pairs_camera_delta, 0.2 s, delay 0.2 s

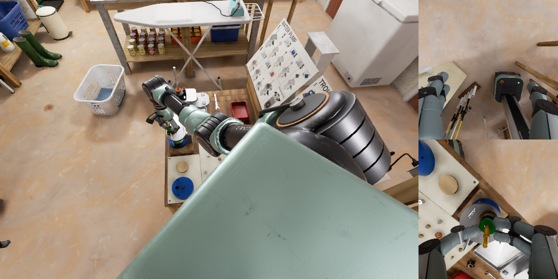R -181 -50 888, 5 57 82, -79 -48 39, 19, tips 0 -21 130, 12 15 131, -12 15 131. L -598 326 488, 0 55 84, 64 -64 42, 126, tips 0 75 145, 12 -74 147, -12 -74 147. Base. Head -50 57. Camera 1674, 0 -54 -84

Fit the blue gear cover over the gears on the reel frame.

R: position x=+3 y=-17 z=-48 rotation rx=-0.4 ry=-0.6 rz=-0.3 grip=+37 thumb thumb_x=+0 thumb_y=-17 thumb_z=+7 index index_x=+0 index_y=+24 index_z=+10 middle middle_x=+0 middle_y=+24 middle_z=+10 | L: position x=+0 y=+0 z=+0 | base forward=+0 left=+0 turn_left=+0.0
